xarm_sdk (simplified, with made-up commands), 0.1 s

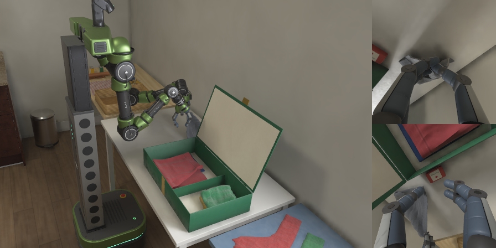R 452 -231 218, 1 0 -100, -92 38 -1, 39, tips 0 -28 146, 12 27 147, -12 27 147. L 606 -6 178, 10 -1 -99, 76 64 7, 0, tips 0 3 143, 12 2 145, -12 -10 145. Base. Camera -389 -1829 1185, 42 77 -47, 89 -46 5
right.set_servo_cartesian([451.8, -230.7, 218.1, -179.5, 0.5, -112.4])
right.set_gripper_position(262)
right.move_thumb(0.0, -28.5, 145.6)
right.move_index(11.5, 27.5, 146.5)
right.move_middle(-11.5, 27.3, 146.6)
left.set_servo_cartesian([606.4, -6.3, 178.2, 175.7, 4.0, 129.9])
left.set_gripper_position(0)
left.move_thumb(0.0, 2.6, 143.4)
left.move_index(11.5, 1.7, 145.2)
left.move_middle(-11.5, -9.9, 145.5)
base.move(0.0, 0.0, 0.0)

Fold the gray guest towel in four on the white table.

right.set_servo_cartesian([451.8, -231.0, 218.3, -179.5, 0.4, -112.4])
right.move_index(11.5, 27.8, 146.5)
right.move_middle(-11.5, 27.6, 146.5)
left.set_servo_cartesian([600.7, 5.0, 197.4, 174.4, 5.4, 129.3])
left.move_thumb(0.0, -22.4, 126.2)
left.move_index(11.5, 21.6, 132.5)
left.move_middle(-11.5, 11.8, 134.6)
